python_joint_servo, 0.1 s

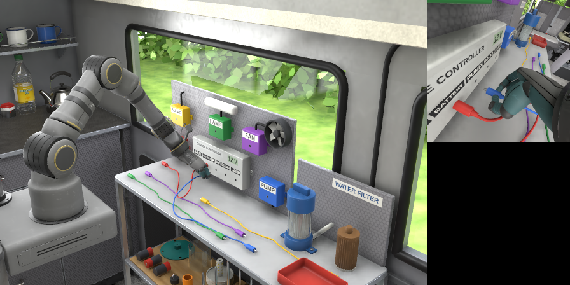R joints -20 43 -4 99 120 -39 -14, 564 39 52, 47 13 -87, 2 -99 -14, 3, tips 15 27 91, 15 47 92, 5 38 53. Torso joints 579. Base. Camera -295 -1134 747, 57 74 -37, 79 -61 -1
arm.servo_j([-0.340, 0.749, -0.064, 1.731, 2.098, -0.684, -0.248])
arm.gripper.move(0.003)
arm.move_thumb(0.015, 0.027, 0.091)
arm.move_index(0.015, 0.047, 0.092)
arm.move_middle(0.005, 0.038, 0.053)
torso.move(0.579)
base.move(0.000, 0.000, 0.000)

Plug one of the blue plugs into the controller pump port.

arm.servo_j([-0.343, 0.747, -0.066, 1.734, 2.095, -0.683, -0.245])
arm.gripper.move(0.000)
arm.move_thumb(0.016, 0.042, 0.082)
arm.move_index(0.019, 0.033, 0.083)
arm.move_middle(0.005, 0.037, 0.053)
